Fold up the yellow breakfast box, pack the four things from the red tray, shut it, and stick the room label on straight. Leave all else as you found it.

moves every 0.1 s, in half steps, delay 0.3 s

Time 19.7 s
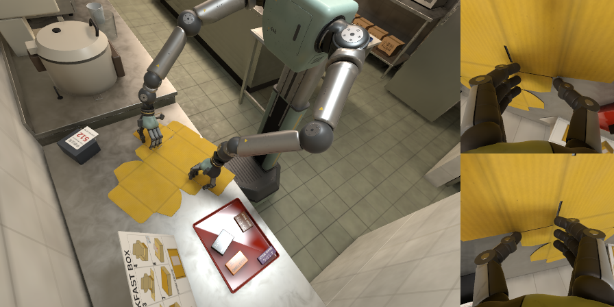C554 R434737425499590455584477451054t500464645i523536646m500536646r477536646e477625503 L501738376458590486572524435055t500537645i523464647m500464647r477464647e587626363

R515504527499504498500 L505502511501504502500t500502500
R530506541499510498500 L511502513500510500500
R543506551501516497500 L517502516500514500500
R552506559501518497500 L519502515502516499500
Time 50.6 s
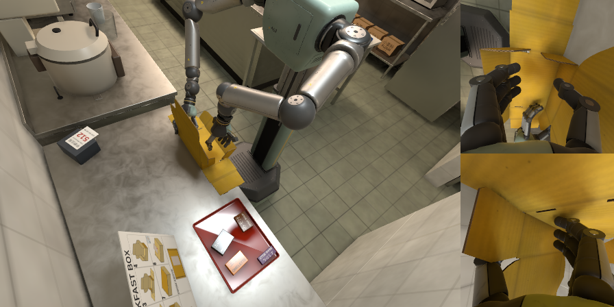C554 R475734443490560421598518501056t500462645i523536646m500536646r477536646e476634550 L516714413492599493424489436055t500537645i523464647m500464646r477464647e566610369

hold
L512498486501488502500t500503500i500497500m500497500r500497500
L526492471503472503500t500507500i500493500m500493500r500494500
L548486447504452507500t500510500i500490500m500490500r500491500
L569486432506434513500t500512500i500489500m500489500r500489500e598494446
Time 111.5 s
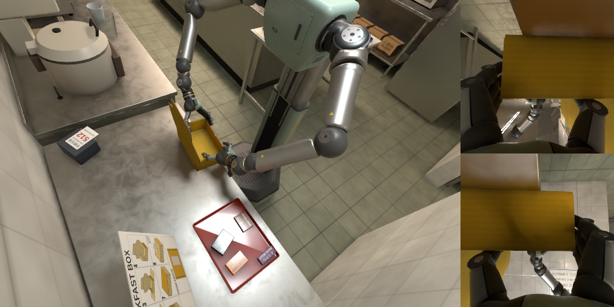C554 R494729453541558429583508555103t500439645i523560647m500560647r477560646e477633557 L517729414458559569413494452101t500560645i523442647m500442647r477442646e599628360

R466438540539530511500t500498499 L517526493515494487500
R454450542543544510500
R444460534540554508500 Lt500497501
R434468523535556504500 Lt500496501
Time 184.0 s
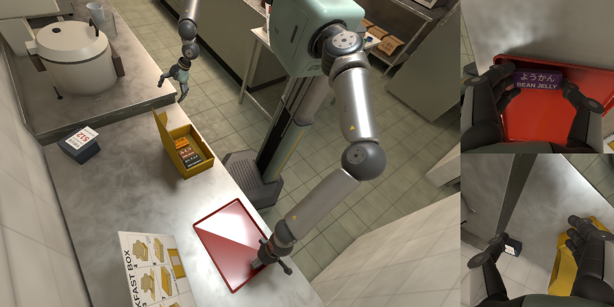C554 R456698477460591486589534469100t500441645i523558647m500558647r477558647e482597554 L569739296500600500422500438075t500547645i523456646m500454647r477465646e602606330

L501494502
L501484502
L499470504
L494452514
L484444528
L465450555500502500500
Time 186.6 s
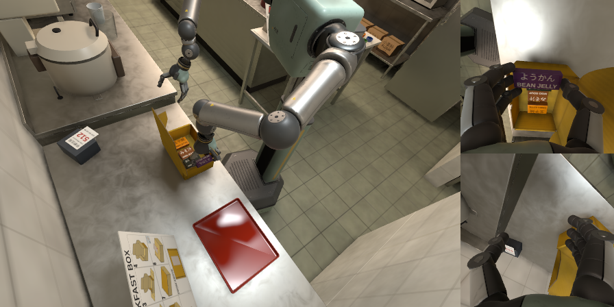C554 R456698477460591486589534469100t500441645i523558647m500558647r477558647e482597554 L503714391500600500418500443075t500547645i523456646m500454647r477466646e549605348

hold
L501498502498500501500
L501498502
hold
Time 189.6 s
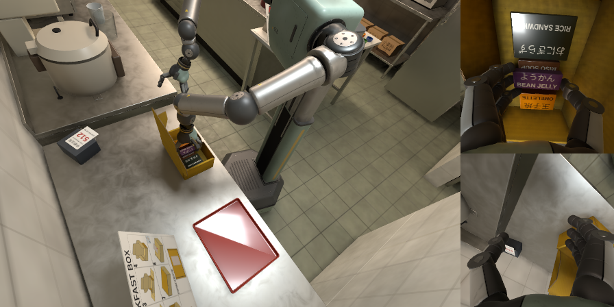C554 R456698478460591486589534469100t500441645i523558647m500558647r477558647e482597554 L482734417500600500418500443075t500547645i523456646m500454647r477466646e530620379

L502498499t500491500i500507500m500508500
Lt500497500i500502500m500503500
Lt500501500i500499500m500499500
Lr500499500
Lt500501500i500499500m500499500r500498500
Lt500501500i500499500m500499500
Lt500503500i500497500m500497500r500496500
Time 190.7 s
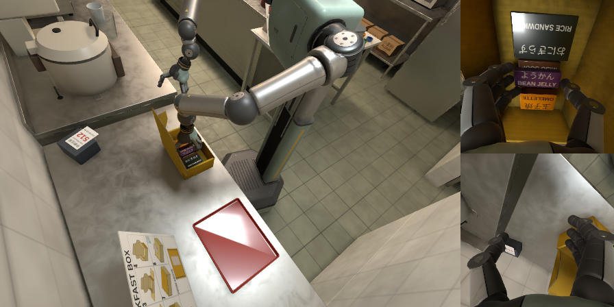C554 R456698478460591486589534469100t500441645i523558647m500558647r477558647e482597554 L482734417499600500418499443080t500550645i523453647m500452647r477464646e530620379

Lt500502500m500499500r500493500
Li500499500
hold
hold
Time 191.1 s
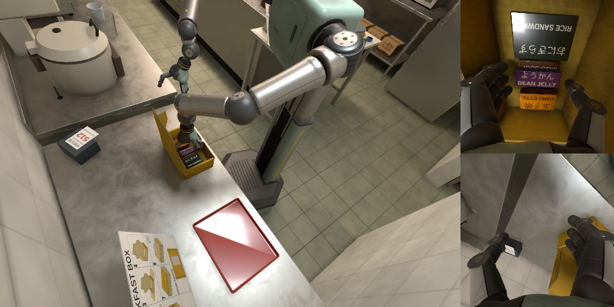C554 R456698478460591486589534469100t500441645i523558647m500558647r477558647e482597554 L482734417499600500418499443098t500558645i523444647m500443647r477446647e530620379

hold
L502496499
L502484499
L504466499
L504442499
L508424493
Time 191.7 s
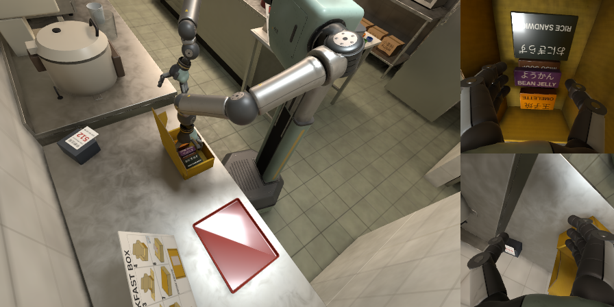C554 R456698478460591486589534469100t500441645i523558647m500558647r477558647e482597554 L482734417499600500418499443098t500558645i523443647m500443647r477444647e530620379

L522428476
L538442455
L558464430
L573482412
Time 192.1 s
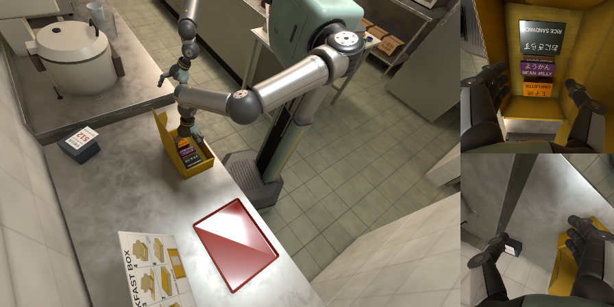C554 R456698478460591486589534469100t500441645i523558647m500558647r477558647e482597554 L483721416499600500418499443098t500558645i523443647m500443647r477444647e530614373

L579490404e571478419
L578492402
L577496405
L577498405
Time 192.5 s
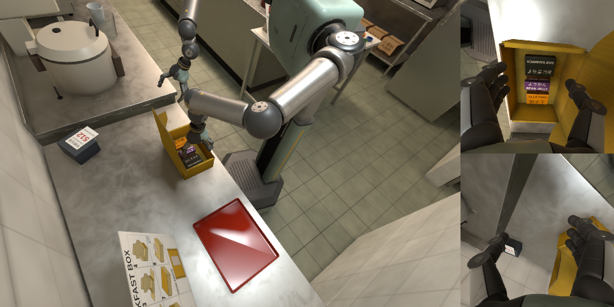C554 R456698478460591486589534469100t500441645i523558647m500558647r477558647e482597554 L496714400499600500418499443098t500558645i523443647m500443647r477444647e541608357

L578498407499498498500
L577496411499492498500
L576490428500474500500
L574486448500460500500
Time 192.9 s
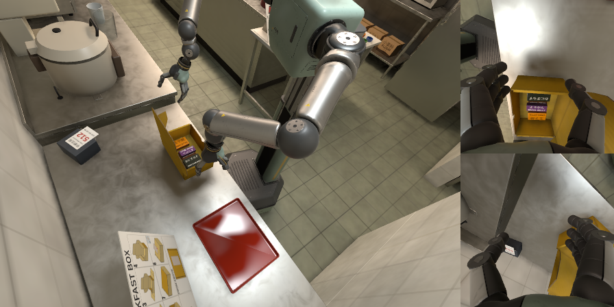C554 R456698477460591486589534469100t500441645i523558647m500558647r477558647e482597554 L511713381499600500418499443098t500558645i523443647m500443647r477444647e560604340

L557486468500460500500
L537490484500468500500e533490492
L517494495500482500500
hold
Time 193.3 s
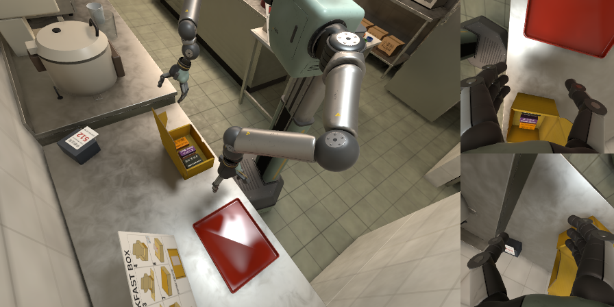C554 R456698477460591486589534469100t500441645i523558647m500558647r477558647e482597554 L529711363500600500432499426098t500558645i523443647m500443647r477444647e581601332

hold
hold
hold
hold
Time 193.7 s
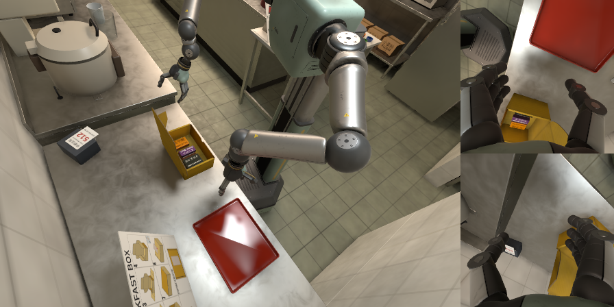C554 R456698477460591486589534469100t500441645i523558647m500558647r477558647e482597554 L532710362499600500441500419098t500558645i523443647m500443647r477444647e587599330

L501498504
L501498504
hold
hold
B497498502
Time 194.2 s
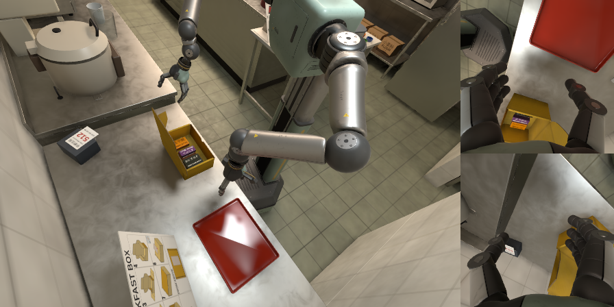C554 R456698477460591486589534469100t500441645i523558647m500558647r477558647e482597554 L532710362499600500441500419098t500558645i523443647m500443647r477444647e586599330

B488493508
B479488514
B478487514
B487492508
L499498503
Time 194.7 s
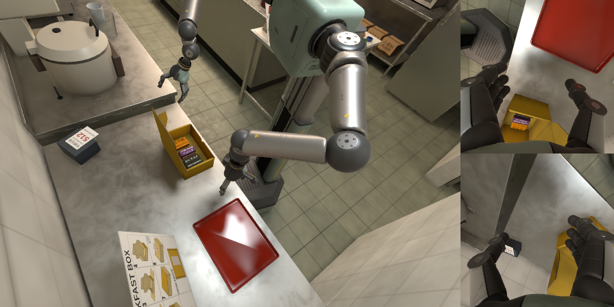C554 R456698477461591486589534469100t500441645i523558647m500558647r477558647e483597555 L533711362500600500441500419098t500558645i523443647m500443647r477444647e589599332

hold
hold
hold
hold
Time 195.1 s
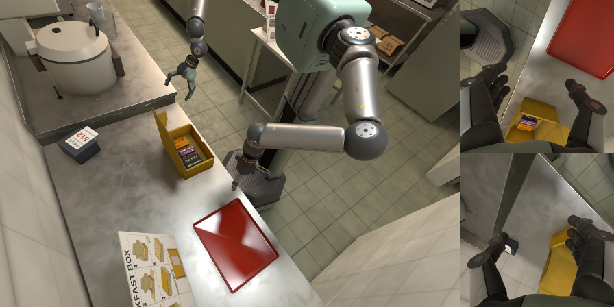C554 R464697481460590484590534472100t500441645i523558647m500558647r477558647e486597557 L544709368499600499444499417098t500558645i523443647m500443647r477444647e598599337

hold
hold
hold
hold
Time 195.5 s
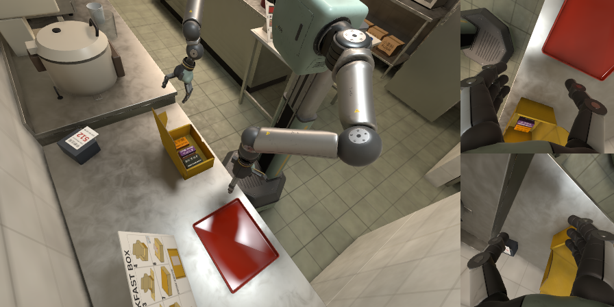C554 R461698478461591485590534472100t500441645i523558647m500558647r477558647e485597556 L541711366500600500444500417098t500558645i523443647m500443647r477444647e598599337

R497506490499490496500t500501500i500499500m500499500 L482496497503498503500t500499500i500501500r500501500
R499514484496474493500t500502500 L465490494507494508500t500495500i500504500m500504500r500504500
R498522473493448485500t500506500i500497500m500497500r500498500 L436482491514484519500t500492500i500508500m500508500r500508500
R496530466489424478500t500501500i500499500m500498500 L412478486523476526500t500489500i500510500m500510500r500510500
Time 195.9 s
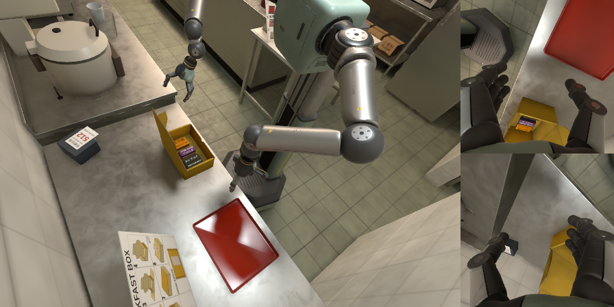C554 R462698479461591485590534472100t500441645i523558647m500558647r477558647e485597557 L542710367499600500444500417098t500558645i523443647m500443647r477444647e597599337

R490532461485408473500t500504500i500498500m500497500e493502479 L396476482529472533500t500491500i500511500m500511500r500511500
R489534457485402471500t500498500i500500499m500499500e485504438 L392478482530470537500t500493500i500511500m500511500r500511500
R487536445486410475500i500500499 L392482483526476530500t500495500i500511500m500511500r500510500
R495538437490430480500i500501500m500501500 L400486494517484520500t500494500i500505500m500505500r500505500
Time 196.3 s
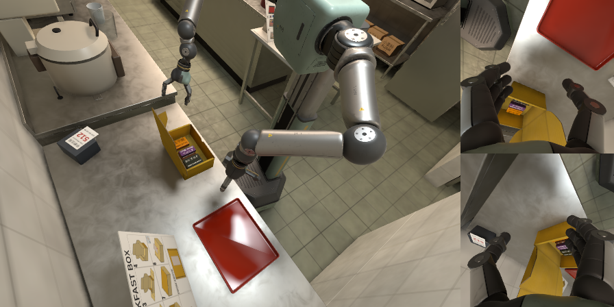C554 R461702474475593472597525499095t500444645i523556647m500557646r477557647e486599559 L531708365489599508451501413088t500553645i523448647m500448647r477449647e599599337

R505532429492458488500 L412494515508492512500t500493500i500504500m500505500r500504500
R514522431496482495500 L434502529t500497500i500501500m500501500r500501500
R515514449 L458502532i500504500m500504500r500504500e450508514
R513506469 L478500524t500499500i500501500m500501500r500501500e463502509
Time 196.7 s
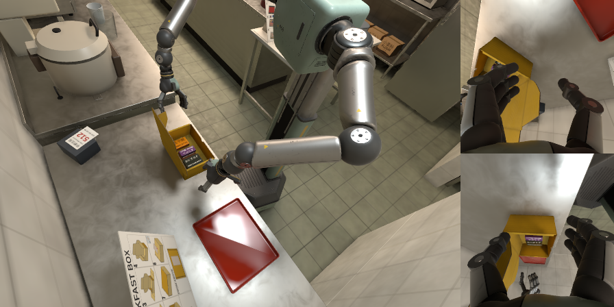C554 R460711461521589461577509563095t500443645i523556646m500555646r477557647e483602539 L504703362464590523468511406066t500545645i523462647m500461647r477462647e596602338

R507500487 L492500513t500496500i500501500m500501500r500501500
Li500502500m500502500r500502500
Lt500499500i500500499m500500499r500500499
R503500501 Lt500499500i500501500m500501500r500500499
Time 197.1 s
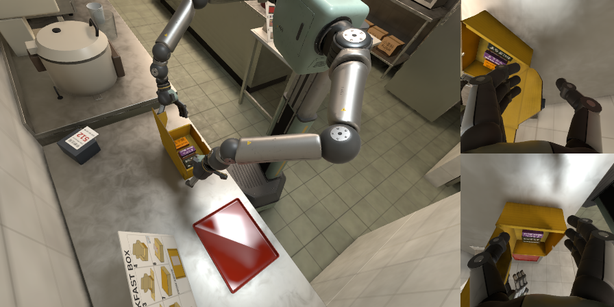C554 R462715448527588461572509569096t500442645i523556646m500556646r477557647e484607526 L493704367462589524469511406060t500542645i523464647m500464647r477464647e587603340

Lt500498500i500499500m500499500r500499500
hold
hold
R504502499
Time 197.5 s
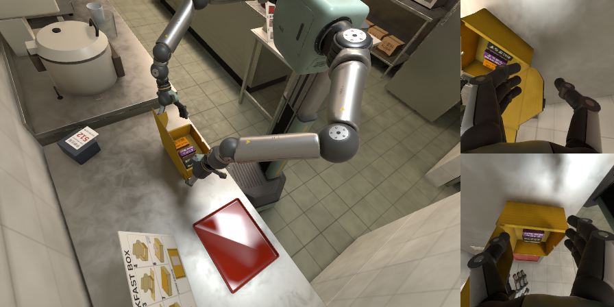C554 R462715448526588461572509569096t500442645i523556646m500556646r477557647e484607525 L492704367462589523469511406057t500539645i523465646m500465646r477465646e586604340

R505510494
R507518489
R508524487500502500500
R507526489t500500499
R506522494 L501496502
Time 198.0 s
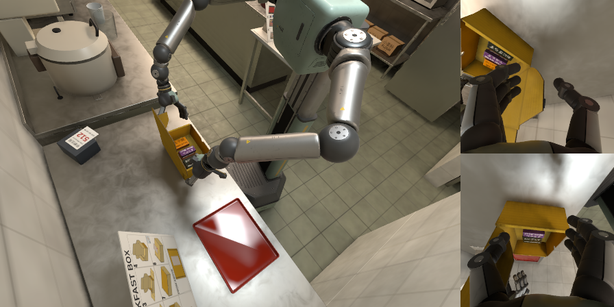C554 R462717447526588461572509569096t500442645i523556646m500556646r477557647e484608524 L492704367462589523469511406056t500538645i523464646m500464647r477464647e586604340

R506514498
R504508499
R504508501
R504508501t500499500r500498500 L501500502
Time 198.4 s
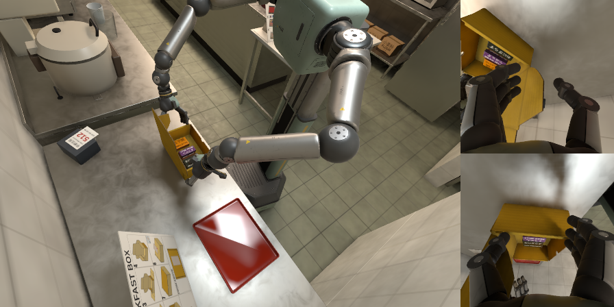C554 R463722445526588461573509568096t500443645i523556646m500556646r477557647e486612520 L492704367462589523469511406056t500538645i523464646m500464647r477464647e586604340

hold
Rt500499501r500498501
Rr500497501
hold
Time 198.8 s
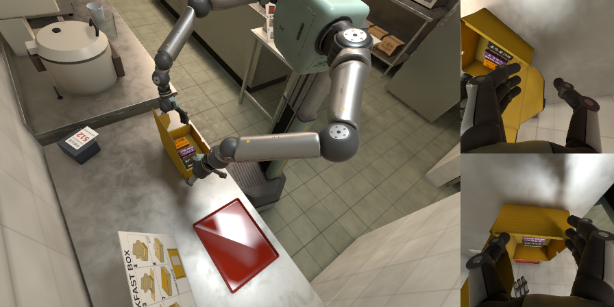C554 R464722444527588461573508568095t500443644i523556646m500556646r477557646e486612520 L492704367461589523469511406056t500538645i523464646m500464647r477464647e586604340

hold
R504510501t500498500r500496501
R504514501
R504520501
R503526501r500495502 L499500503
R503528503t500497500 L491500511501498497500
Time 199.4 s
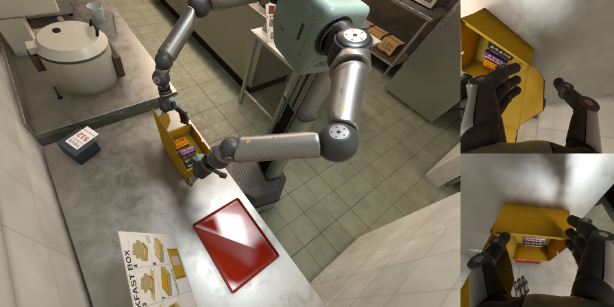C554 R463722444526588460573509568095t500443645i523556646m500556646r477558646e486613520 L492704367461589523469511406056t500538645i523464646m500464647r477464647e586604340

R503530503r500494502 L484502522501496497500
R503532503 L481506539499494498500
Rt500496500r500493502 L488508554497494497500
L510508564492494494500
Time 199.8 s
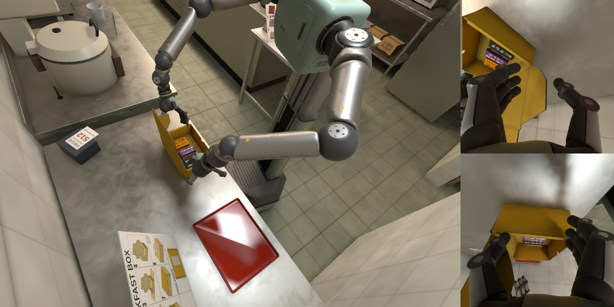C554 R463722444527588460573509568095t500444645i523556646m500556646r477558646e486613519 L492704368462589524469512406056t500538645i523464646m500464647r477464647e585604341

L528508571484494490500
Rr500492503 L523508579477494488500t500499499
R507530502t500496501r500491503 L506506586476494489500t500497499
L478506578476494489500t500496499e400504556
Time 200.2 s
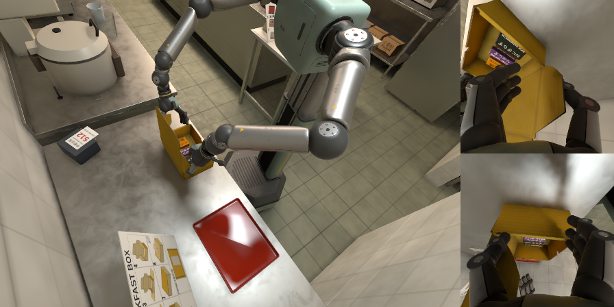C554 R463722444527587459573509568095t500443645i523556646m500556646r477558646e486613519 L491706379463591519474510404057t500539645i523464646m500464647r477464647e580606343

Rr500491503 L461506569477496488500t500495499e389502573
Rt500496500r500491502 L459502549482496491500t500494499
L469502529488498495500
Rr500490502 L482500510495498497500t500495500
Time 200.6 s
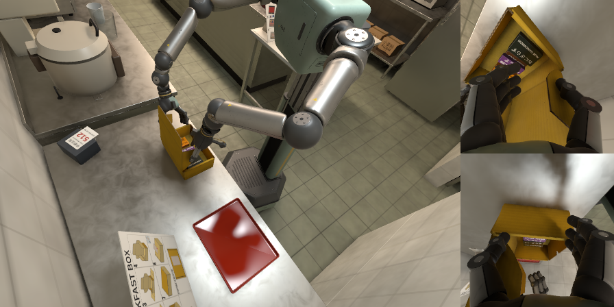C554 R463722445527587460573509568096t500442645i523556646m500556646r477557646e486613519 L491707397471596499479493402059t500541645i523464646m500464647r477464647e565607350

hold
hold
Rt500498500
Lt500499500
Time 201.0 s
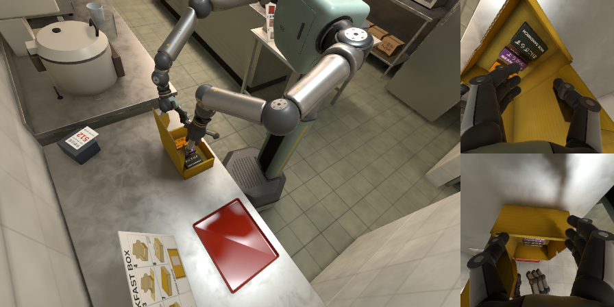C554 R463723445527587459573509568097t500441645i523556646m500556646r477557646e486614519 L486708402475597492481487403055t500537644i523464646m500464647r477464647e552608360

L497498499500502500500
Rt500499500r500490502 L499486498501506497500t500500501
L503470495505510494500t500501501
L504444492509516489500
L508426487511524482500t500502500
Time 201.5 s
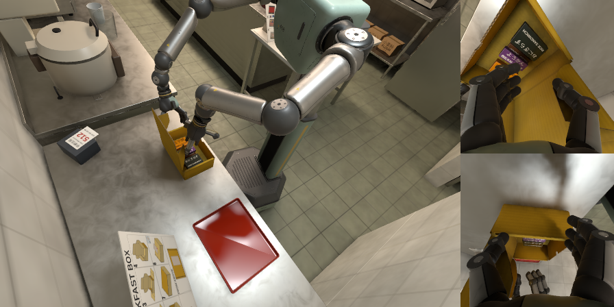C554 R463723445527587460573509568097t500441645i523556646m500556646r477557646e486614519 L486707402475597492480487403053t500535645i523464646m500464647r477464647e552608361

Rt500500501 L514420472509532482500
L522426455506536486500
Rt500501501r500489503 L525438440503538491500t500501500
L523448426498542494500e533450471
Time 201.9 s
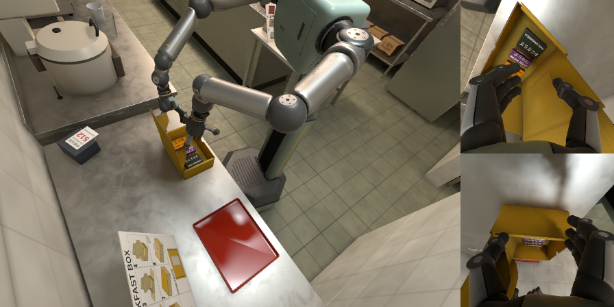C554 R463723445528587460573509568097t500441645i523556646m500556646r477557646e486614519 L488696401482598500468495405054t500536645i523464646m500464647r477464647e554601358

L507464420494544495500e518444484
L485472419490546501500e507450496
Rt500501500r500488502 L465488434482540508500
L448500455474532517500
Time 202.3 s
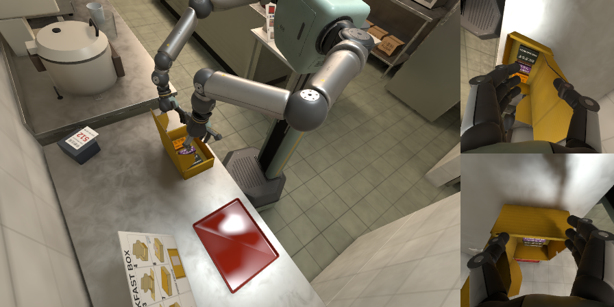C554 R463722445527587460573509568097t500441645i523556646m500556646r477557647e486614519 L493681387491599505439499421055t500537645i523464646m500464647r477464647e561591351

L436510495468520525500
L432514532465510528500
Rt500502501r500487502 L437512560472504525500
L440510577483502520500
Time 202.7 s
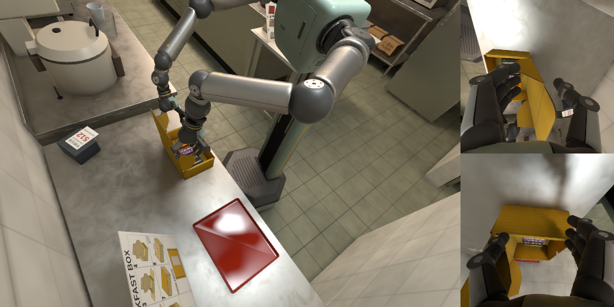C554 R463723445528587460572509568097t500441645i523556646m500556646r477557647e487613518 L484679375482598493420482442055t500537645i523464646m500464647r477464647e560584351

L446510582488500516500
L451512576488500516500
L462526558484500524500
Rt500503501r500487502 L475536535479500534500
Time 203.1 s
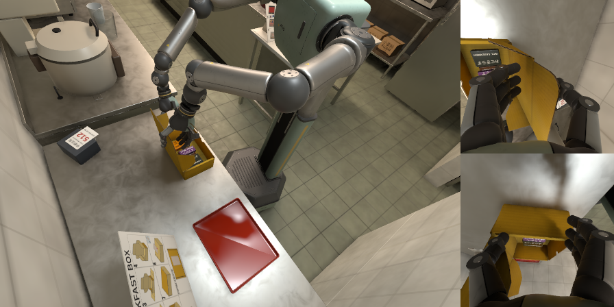C554 R463723445528587460572509568097t500441645i523556646m500556646r477557647e487613518 L471681388466591477423460450055t500537645i523464646m500464647r477464647e549586360

L488536516473500546500
L497528503466500553500
Rt500504501 L502522499466502553500
Rr500486501 L502520499469502549500
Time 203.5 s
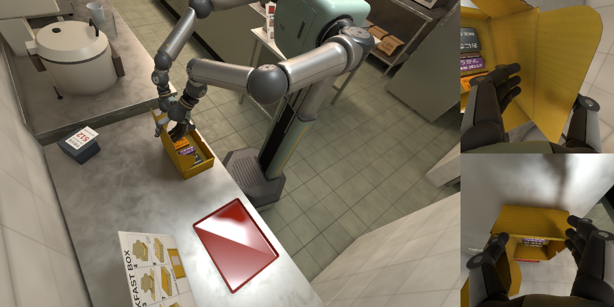C554 R463723445528587460572509568097t500441645i523556646m500556646r477557647e487613518 L463686399449578465434438457056t500537645i523464646m500464647r477464647e540592371

L499518498475500539500t500496500i500502500m500502500r500502500
Rt500505501r500487502 L499514496481500527500t500493500i500503501m500503500r500503500
L499508496490500514500
Rt500506501 Lt500494499i500502500m500502500r500502500
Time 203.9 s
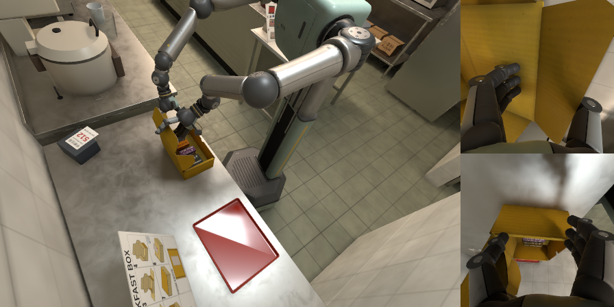C554 R463723445528587460572509568098t500441645i523556646m500556646r477556646e487613518 L462688399427548452460412473060t500541645i523464646m500464646r477464647e537602378

Lt500492499i500504500m500505500r500504500
Lt500495500m500504500
Rr500485502 L496502495t500498500i500502500m500503500r500502500
Lt500501500m500501500
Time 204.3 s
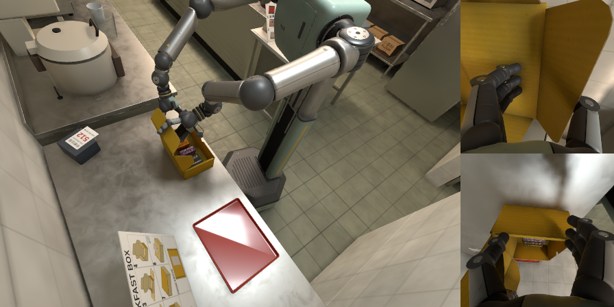C554 R463723445527587459573509568097t500441645i523556646m500556646r477557646e487613518 L463689399422536448470407481052t500536645i523466646m500466646r477466647e536607381

Rt500506502r500485503 Li500501500r500499500
L496504495t500508501i500493501m500493501r500493501
L496504493499500503500t500520502i500480502m500479502r500481501
L496506493t500525501i500471501m500471501r500475501
Rt500506501r500484502 L493510492499500503500t500525499i500473499m500473499r500475499
Rt500507501 L493510492t500520497i500478497m500480497
